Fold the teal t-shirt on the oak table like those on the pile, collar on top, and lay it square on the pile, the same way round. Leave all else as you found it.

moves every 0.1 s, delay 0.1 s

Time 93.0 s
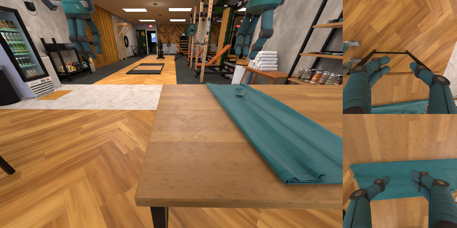C530 R556507351500600505500495600043t500469646i512529647m488530647e590459283 L437504364500598518499482598043t500531646i512471647m488471647e413452283 E500530

B500469500
B500467500
B500465501
B500464501
B500463500
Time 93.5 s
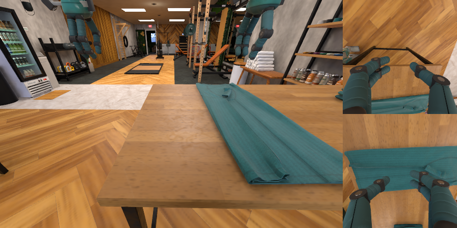C530 R556507351500600505500495600043t500469646i512529647m488530647e590459283 L437504364500598517499483598043t500531646i512471647m488471647e413452283 E500530

B500462500
B500461501
B500461501
B500462500
B500462500
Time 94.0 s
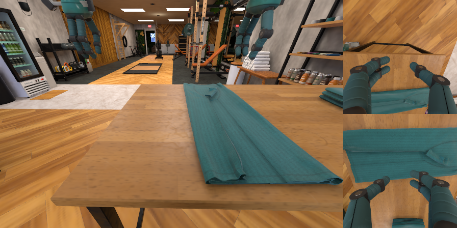C530 R556507351500600505500495600043t500469646i512529647m488530647e589459283 L437504364499598517499483598043t500531646i512471647m488471647e412452283 E500530

B500462500
B500463501
B500464501
B500465500
B500467500
